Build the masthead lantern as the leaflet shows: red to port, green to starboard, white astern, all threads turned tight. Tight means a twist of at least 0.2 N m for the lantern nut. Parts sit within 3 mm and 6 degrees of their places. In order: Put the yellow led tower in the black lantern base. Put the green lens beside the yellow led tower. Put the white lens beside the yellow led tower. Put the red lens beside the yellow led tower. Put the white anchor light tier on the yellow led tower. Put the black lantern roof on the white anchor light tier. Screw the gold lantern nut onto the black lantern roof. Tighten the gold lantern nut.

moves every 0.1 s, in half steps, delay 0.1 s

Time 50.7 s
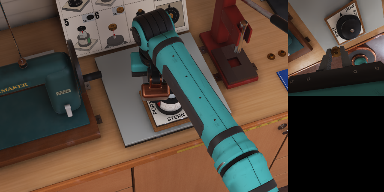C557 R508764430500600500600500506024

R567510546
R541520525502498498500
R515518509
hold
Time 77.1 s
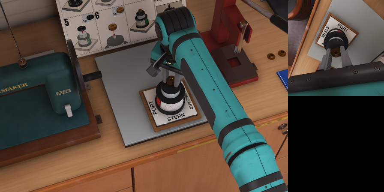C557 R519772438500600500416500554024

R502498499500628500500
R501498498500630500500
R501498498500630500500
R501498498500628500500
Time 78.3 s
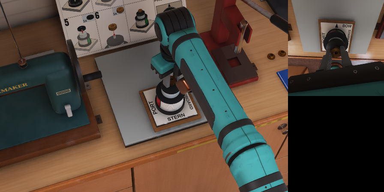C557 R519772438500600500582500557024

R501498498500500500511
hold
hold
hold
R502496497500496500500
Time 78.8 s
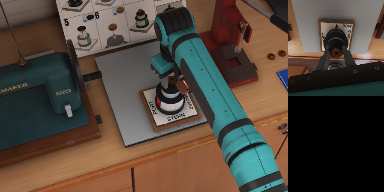C557 R519773438500600500582500557035

R502496497500470500500
R501496498500438500500
R501498498500406500500
R501498499500386500500
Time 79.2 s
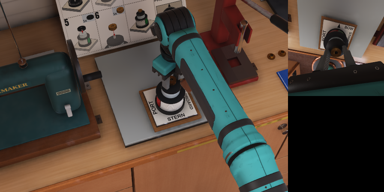C557 R519772438500600500565500576035

R500498497500376500500
R501498497500372500500
R502498498500372500500
R502498498500372500500
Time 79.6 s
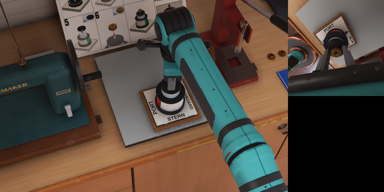C557 R519773438500600500491500600035

R502496498500372500500
R501496498500372500500
R501498498502372501500
R501498499501372501500
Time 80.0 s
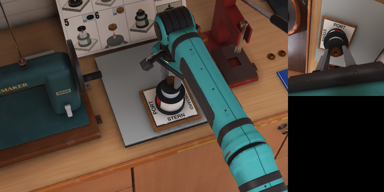C557 R519772438500600500420500561035

R502498496500372500500
R501496497500372500500
R502498498500372500500
R502498498500372500500
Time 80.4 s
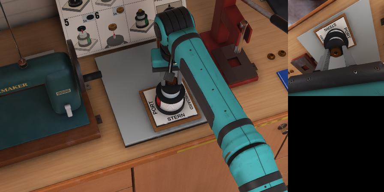C557 R519772438500600500402500482035

R502498499500372500500
R501496498499372502500
R501496498499372502500
R502498499500372500500
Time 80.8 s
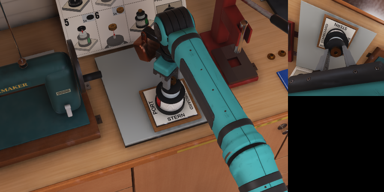C557 R519772438500600500448500415035

R502498499500372500500
R501498498500374500500
R502498498500388500500
R500498498500408500500
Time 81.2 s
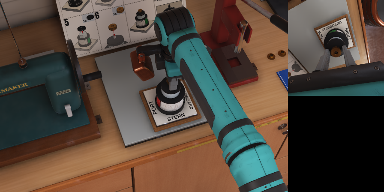C557 R519773438500600500527500404035

R501496498500444500500
hold
hold
hold
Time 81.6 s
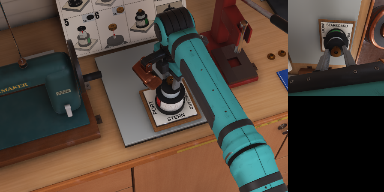C557 R519772438500600501557500418035

R501498498500500500465
hold
hold
hold
R501498498500506500500
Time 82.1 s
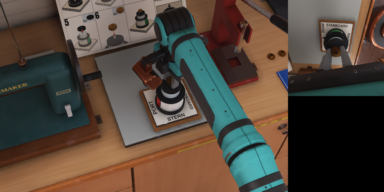C557 R519772438500600500557500418024

R501498498500532500500
R501498498500562500500
R501498498500594500500
R501498498500614500500
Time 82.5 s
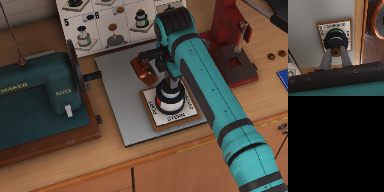C557 R519772438500600500534500406024

R502498499500626500500
R502498498500628502500
R502498498500628502500
R501498497500628500500
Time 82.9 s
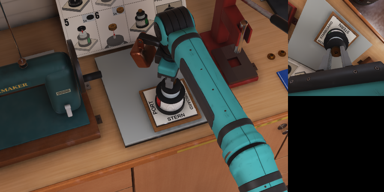C557 R519772438500600500456500410024

R501498497500628500500
R501498499500628500500
R502498497500628500500
R502498496502628501500
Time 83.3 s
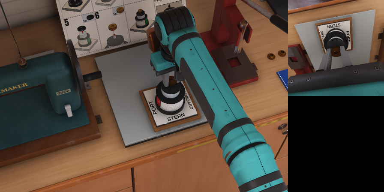C557 R519772438500600500404500472024

R500498498502628500500
R502498498500628500500
R501498498500628500500
R501498497500628500500
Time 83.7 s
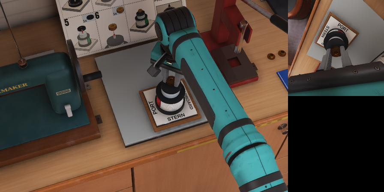C557 R520773438500600500415500552024

R500498497500628500500
R500498497500630500500
R501498498500630500500
R501498498500626500500
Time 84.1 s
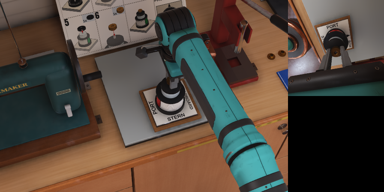C557 R520773438500600500481500598024

R500498498500614500500
R500498498500594500500
R499498498500560500500
hold
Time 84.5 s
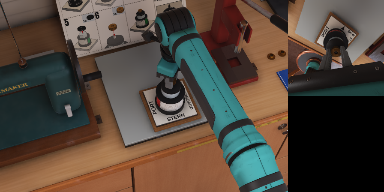C557 R520773438500600500547500588024

hold
hold
R502498499500502500536
hold
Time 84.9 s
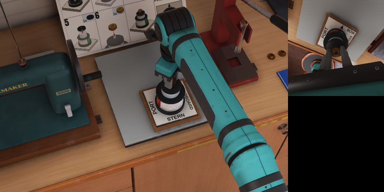C557 R519773438500600500552500585028

R502498499500502500500
hold
R501494497
R501472497
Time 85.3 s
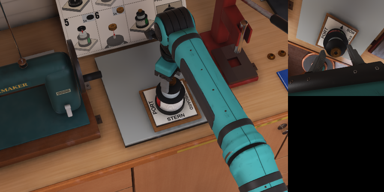C557 R519773438500600500553500585060

R501446497
R502416499
R502400499
R502408499
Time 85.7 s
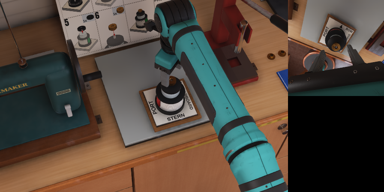C557 R519762438500600500553500585060

R501428497
R502460499
R502482499
hold
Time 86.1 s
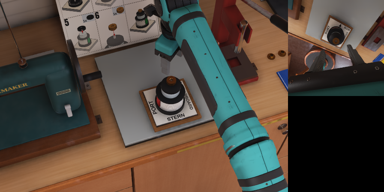C557 R519750438500600500553500585060

hold
hold
hold
hold
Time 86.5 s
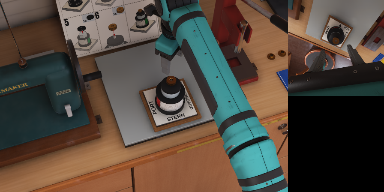C557 R519750438500600500553500585060

hold
hold
hold
hold
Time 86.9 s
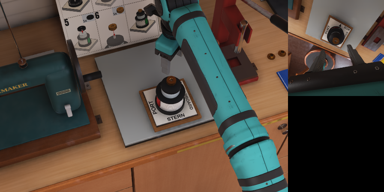C557 R519750438500600500553500585060

done
